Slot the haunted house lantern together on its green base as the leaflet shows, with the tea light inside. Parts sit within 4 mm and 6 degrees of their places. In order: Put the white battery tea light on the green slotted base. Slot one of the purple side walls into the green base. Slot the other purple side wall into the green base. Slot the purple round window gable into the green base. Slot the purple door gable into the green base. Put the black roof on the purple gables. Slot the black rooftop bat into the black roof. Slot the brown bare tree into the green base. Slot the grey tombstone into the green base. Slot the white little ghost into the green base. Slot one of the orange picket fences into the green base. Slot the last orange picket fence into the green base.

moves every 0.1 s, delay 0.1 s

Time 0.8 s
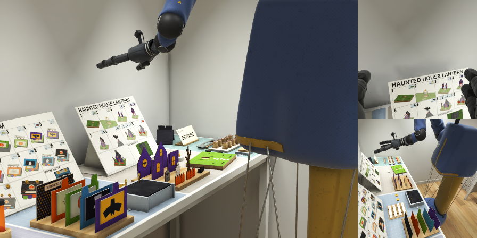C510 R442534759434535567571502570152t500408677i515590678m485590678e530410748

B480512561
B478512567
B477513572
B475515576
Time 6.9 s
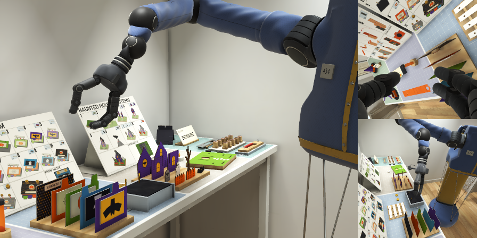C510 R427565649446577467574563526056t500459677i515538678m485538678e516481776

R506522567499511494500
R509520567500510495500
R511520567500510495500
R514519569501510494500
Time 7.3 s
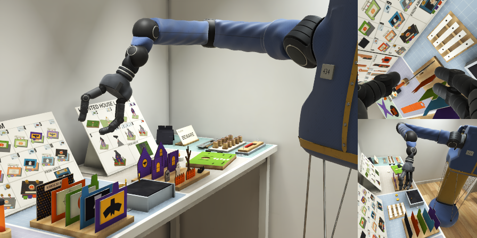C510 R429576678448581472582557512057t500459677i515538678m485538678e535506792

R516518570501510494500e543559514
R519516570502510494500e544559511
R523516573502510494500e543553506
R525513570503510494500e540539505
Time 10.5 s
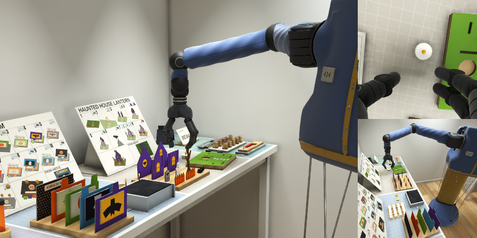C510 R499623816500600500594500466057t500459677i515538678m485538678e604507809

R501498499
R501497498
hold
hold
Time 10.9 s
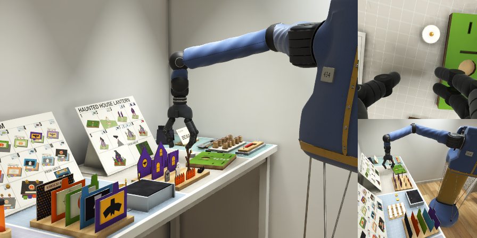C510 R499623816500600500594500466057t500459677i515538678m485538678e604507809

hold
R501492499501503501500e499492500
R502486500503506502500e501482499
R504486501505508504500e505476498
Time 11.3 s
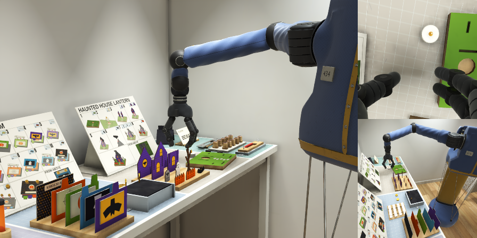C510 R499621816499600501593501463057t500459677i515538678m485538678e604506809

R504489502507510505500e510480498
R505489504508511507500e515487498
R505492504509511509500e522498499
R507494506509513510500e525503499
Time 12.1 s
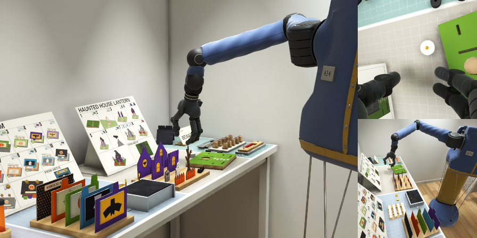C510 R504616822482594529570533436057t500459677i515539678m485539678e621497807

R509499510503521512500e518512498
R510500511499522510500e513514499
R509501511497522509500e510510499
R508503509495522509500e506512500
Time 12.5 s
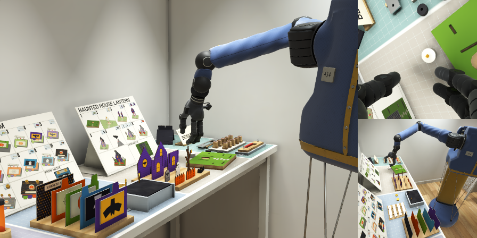C510 R508616827477590537540543419057t500459677i515539678m485539678e629501806

R507502508494522508500e502512501
R505502507492521505500e498513501
R504502506490519502500
R502502505488517500500
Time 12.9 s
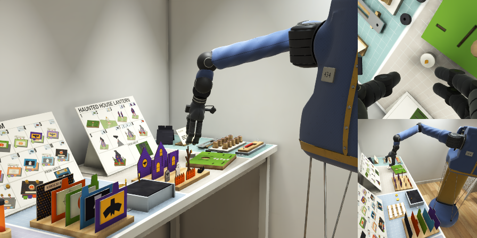C510 R511618831480592534508536407057t500459677i515539678m485539678e632505806

R501502503487515498500
R501503502486514496500
R501503502487513496500e475497504
R500503502488512496500e471486503
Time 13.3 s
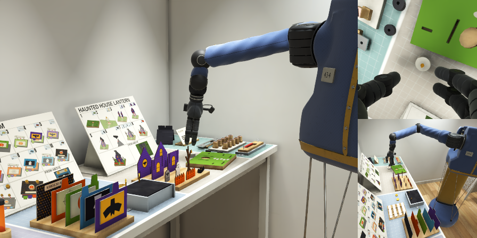C510 R512619833489598519487518402057t500459677i515539678m485539678e627507807

R500503502489511495500e468482503
R500505501490511495500e466486503
R499506501492510496500e469486502
R500509500494508497500e474491501
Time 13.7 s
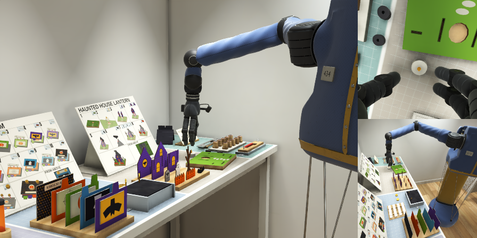C510 R512622833498600504472503404057t500459677i515539678m485539678e616500808

R500507500497507498500e481494500
R500503499
R501500499
hold
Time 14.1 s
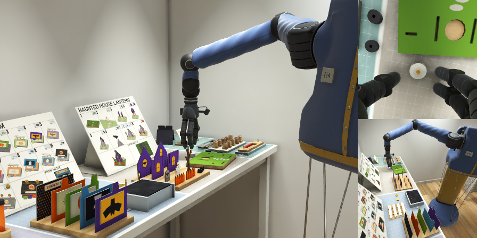C510 R512625833500600500464500407057t500459677i515539678m485539678e610496808

hold
R500505500
R499512501t500505500i500496500m500496500
R499517500t500506500i500495500m500495500
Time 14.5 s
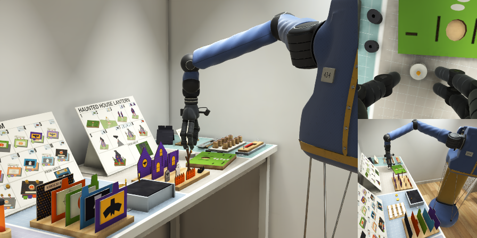C510 R512627834500600500464500407056t500460677i515538678m485538678e610497808

R500518499
R500516499t500501499i500499500m500499500
R501511499t500504499i500497500m500497500
R500505499t500502500
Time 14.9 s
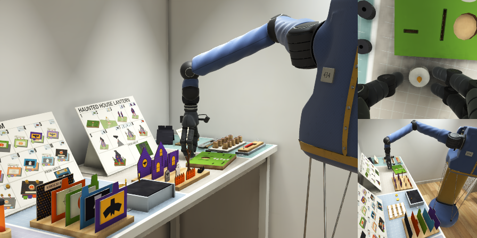C510 R512635834500600500464500407047t500465677i515534678m485534678e607498808

Rt500503500i500498500m500498500
Rt500499500i500501500m500501500
Rt500504500i500496500m500496500
Rt500505500
hold
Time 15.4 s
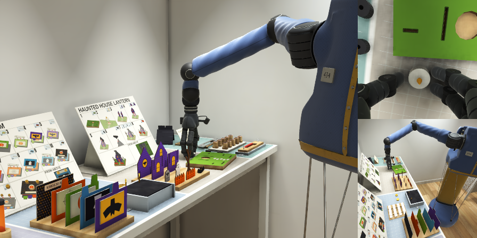C510 R512636834500600500464500407042t500467676i515532678m485532678e606499808

Rt500505500i500496500m500496500
Rt500504500i500496500m500496500
Rt500505500i500496500m500496500
Rt500499500i500501500m500496500
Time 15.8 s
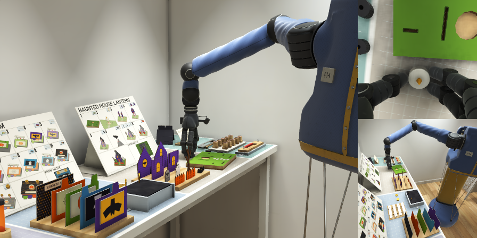C510 R512636834500600500464500407032t500473677i515528678m485527678e606499808

Rt500502499i500498499m500499499
Rt500506498i500495499m500497499
Rt500508498i500494499m500497499
Rm500496499
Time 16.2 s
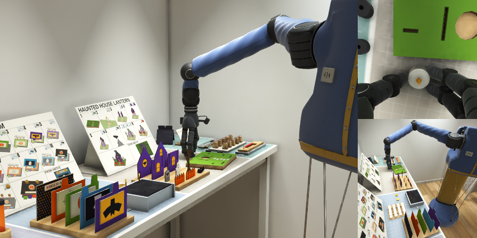C510 R512636834500600500464500407031t500473676i515527678m485526678e606499808

Rt500507498m500495499
Ri500494498
hold
hold
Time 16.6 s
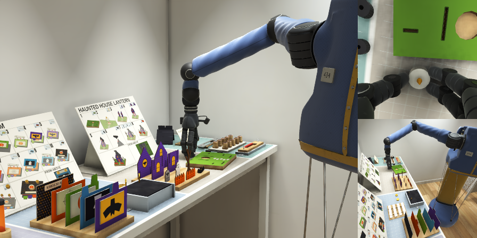C510 R512636834500600500464500407029t500475676i515527678m485526678e606499808

R500494499t500507498
R500489498
R501482497502499501500i500493498m500494498e506500500
R502478496504497502500t500508497
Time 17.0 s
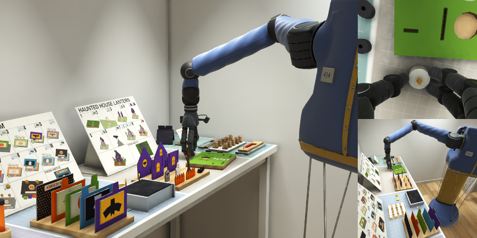C510 R512634834500600500464500407029t500475676i515527678m485526678e607498808

R505475492508494505500
R508475488513493507500
R509475484517492508500t500509497
R509476482519491508500i500492498m500494498e534491494
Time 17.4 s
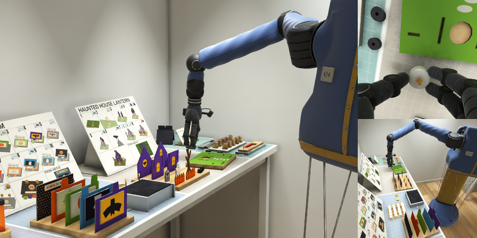C510 R513624832493599512471510405029t500475676i515527678m485525678e618494807

R511478479520490508500m500493498
R512480477519489506500
R515482472515485501500
R516484469510482496500e514488494
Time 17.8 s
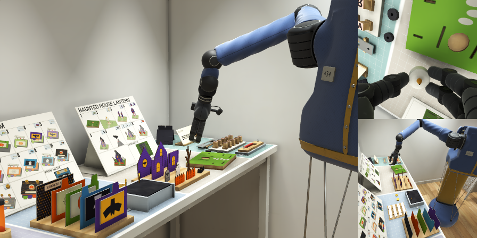C510 R518615824480590538482535408029t500475676i515527678m485525678e633488804

R516492473504481491500e507491496
R513501478498482488500
R508508486490485487500
R504511492485488486500
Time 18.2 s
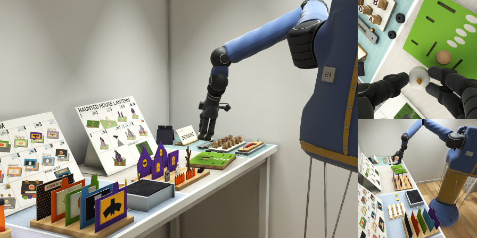C510 R524611813479590539512542410029t500475676i515527678m485525678e637482801

R502514496482490486500e478504506
R501516497482491487500
R500518498483492490500
R500519499486493492500
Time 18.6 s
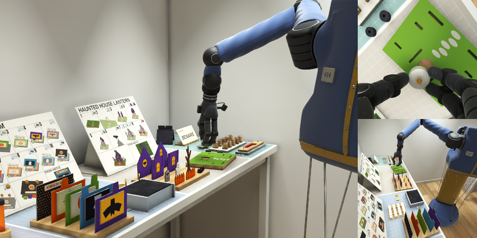C510 R526618810492599514533516407029t500475676i515527678m485525678e629482803

R500519499492495495500
R499517499497497498500
R500510499e491509503
hold
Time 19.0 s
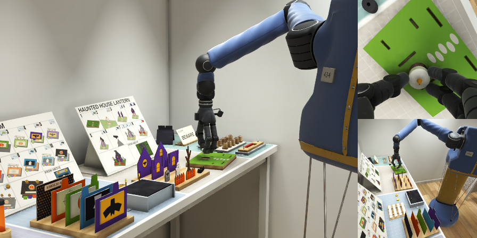C510 R526627810500600500541500409029t500475676i515527678m485525678e621484805

hold
hold
hold
R500501499500500499500
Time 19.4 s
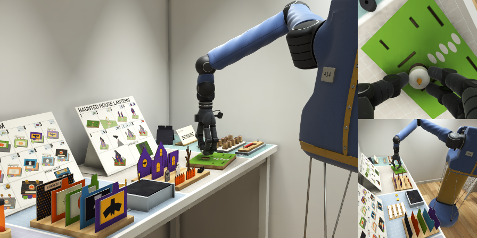C510 R526627810499600500541500409029t500475676i515527678m485525678e621485805

R500503499
R500504499500500499500
R500504500
R500504499
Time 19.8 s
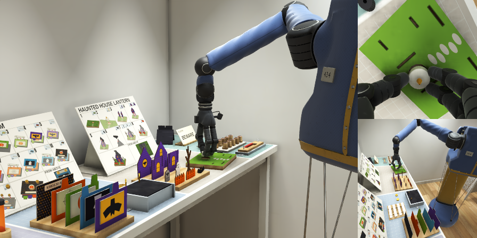C510 R526629810501600500541500409029t500475676i515527678m485525678e620486805

R500503499
R500502499
R500501499
R499501499
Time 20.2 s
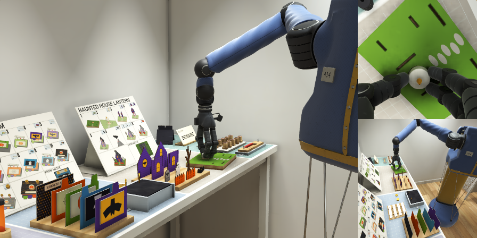C510 R527631810501600500541499409029t500475676i515527678m485525678e619486806

R499502499
R500502499
R500501499
R500499499
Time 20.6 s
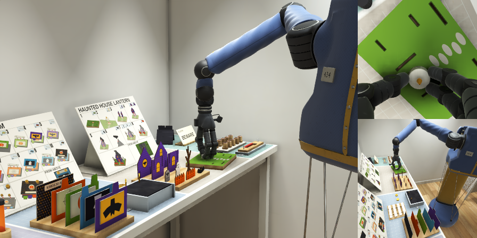C510 R526632810501600500541500409029t500475676i515527678m485525678e618487806

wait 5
Rt500507499i500494499m500495499
Rt500502500i500498500m500498500
Rt500499500i500501500m500501500
R500499499t500498500i500502500m500502500
Rt500497500i500503500m500503500
Rt500496500i500504500m500504500
Rt500492500i500506500m500506500
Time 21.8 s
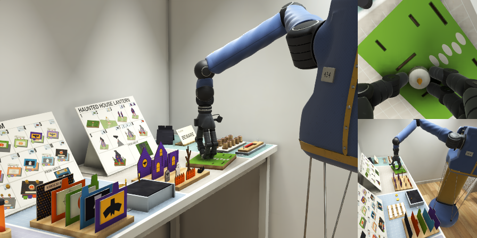C510 R526632810501600500541500409033t500473676i515529678m485528678e618487806

Rt500492500i500506500m500506500
Rt500493500i500505500m500504500
Rt500498500
Rt500501500
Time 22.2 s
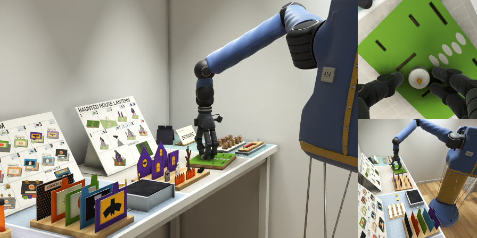C510 R526632810501600500541499409048t500464676i515535678m485533678e618487806

Ri500499500m500499500
Rt500505499i500495499m500496499
Rt500509498i500492499m500493499
Rt500509498i500492499m500493499
R500497499t500497501i500501501m500503501
R500488499i500504501
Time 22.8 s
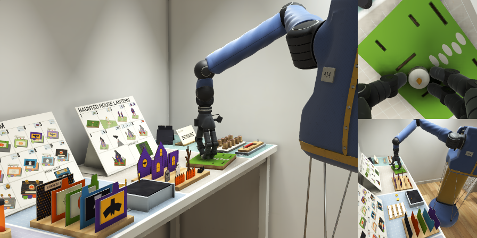C510 R526632810501600500541499409033t500472675i515529677m485528677e618487806

R500477498t500501502i500498501m500498501
R497466496505499501500t500511500i500488500m500489500
R494460494511497503500t500512500m500488500e508487496
R488463491517495506500t500501500i500499500m500499500e506488496
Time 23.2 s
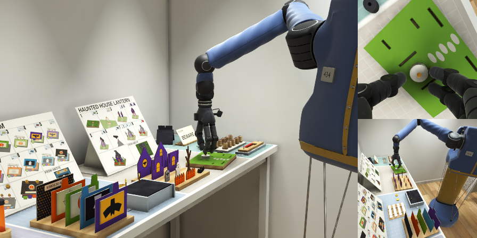C510 R526624810500600502541502409032t500472677i515527678m485527678e621482805

R484471488520494509500t500504499i500497499m500497499e503491497
R480477485521494511500t500503500i500496500m500497500e499496499
R478480483521494513500t500503499i500497499m500497499e496499500
R474480478520493514500t500505499i500495499m500496499e494504502
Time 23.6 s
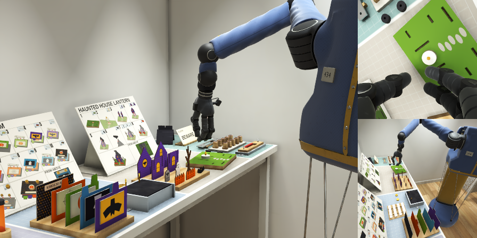C510 R519611806487595529546531417019t500479676i515521678m485521678e624477803

R470479472517491514500t500502500i500498500m500498500e491507503
R466476465512489511500t500501500i500499500m500499500e485508504
R464474458506488506500t500504499i500497499m500497499e479508505
R465473452502488501500t500499500i500500501m500501500e469507505
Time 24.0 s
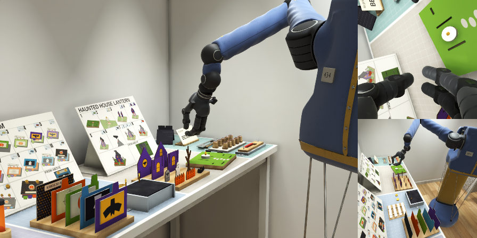C510 R506601796466581547547558434013t500482676i515517678m485518677e620479804

R469474450501489496500t500503500i500498500m500498500
R475479454500492488500t500498501i500501501m500500501
R481484460500495482500t500501500i500499499
R489490473501498484500t500498501i500501500m500500501e437503496
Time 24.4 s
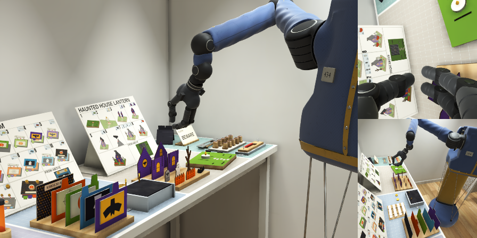C510 R493591776463583542561556443010t500484676i515516678m485517677e601480805

R496495486501500489500e457491492
R500498492501501492500i500501501e469483491
R500498494501501494500e473481490
R499497494501501494500e476481490
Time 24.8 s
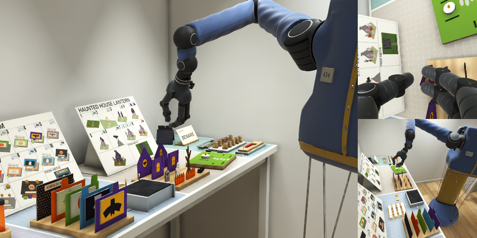C510 R491589768478588542571544445012t500482677i515517678m485517678e581477803

R499498493501500494500e476482489
R499499493501500494500e477483489
R499498494501500495500e478483488
R499498494501500495500e479484488
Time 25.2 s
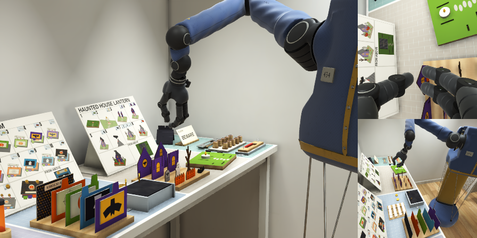C510 R490589766486589544574539445012t500482677i515517678m485517678e570469798

R500498494501501494500e477485487
R500499494501501494500e476485486
R500499494502500494500e477485486
R500499494502500494500e477487486
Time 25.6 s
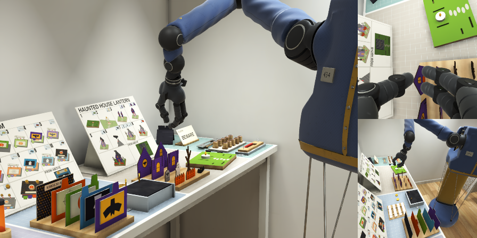C510 R489589764494589546577533445012t500482677i515517678m485517678e560462793

R500500494501500494500e477489485
R500500494501501494500e478489486
R500500494501501494500e478491486
R500500494502500494500e477492485
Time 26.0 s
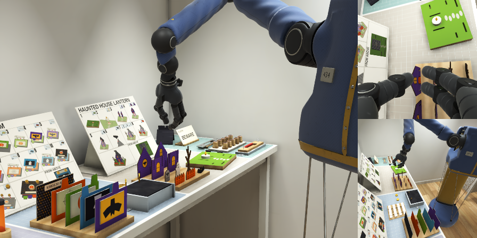C510 R489590761503588548579527445012t500482677i515517678m485517678e549457786

R500502494502500494500e474494483
R500505494502501493500e472496482
R499505495502501493500e471497481
R500505494502500493500e472499481
